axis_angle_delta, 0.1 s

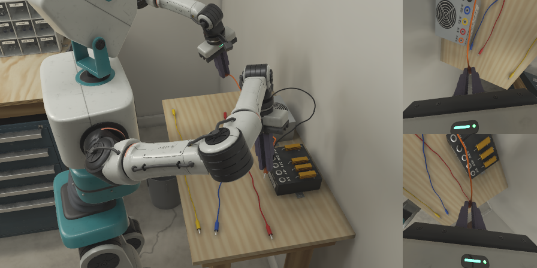R 452 -266 178, 7 -24 -97, 61 -76 23, 10. L 525 199 189, 28 18 -94, -91 -25 -32, 10. Base. Camera 20 -934 954, 26 71 -65, 94 -35 -1

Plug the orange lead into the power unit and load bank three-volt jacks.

right position: 2.2 0.8 0.9; rotation: 0.44 -0.77 -0.46 8.8; gripper: 0.0
left position: 2.3 -0.5 1.0; rotation: -0.72 -0.37 0.59 9.2; gripper: 0.0
base: 0.0 0.0 0.0
